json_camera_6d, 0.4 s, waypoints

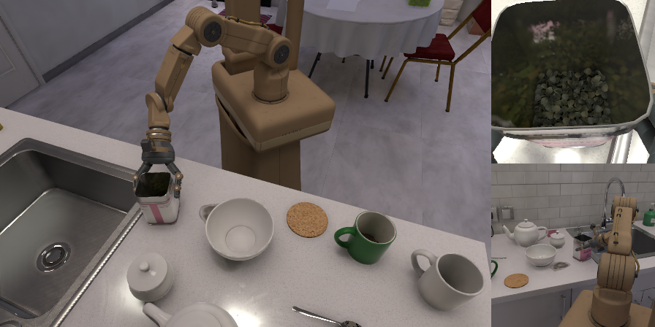R -210 72 713, 3 99 -15, -100 3 1, 70, tips 0 -45 123, 10 39 123, -10 39 123. Camera 627, -2 -69 -73
{"arm": {"position": [-0.210, 0.072, 0.713], "rotation": [-0.017, -0.148, -0.989, -1.000, 0.028, 0.013], "gripper": 0.070, "thumb": [0.000, -0.045, 0.123], "index": [0.010, 0.039, 0.123], "middle": [-0.010, 0.039, 0.123]}}

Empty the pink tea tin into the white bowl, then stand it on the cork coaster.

{"arm": {"position": [-0.208, 0.061, 0.699], "rotation": [-0.017, -0.148, -0.989, -1.000, 0.028, 0.013], "gripper": 0.053, "thumb": [0.000, -0.016, 0.119], "index": [0.010, 0.014, 0.119], "middle": [-0.010, 0.015, 0.119]}}
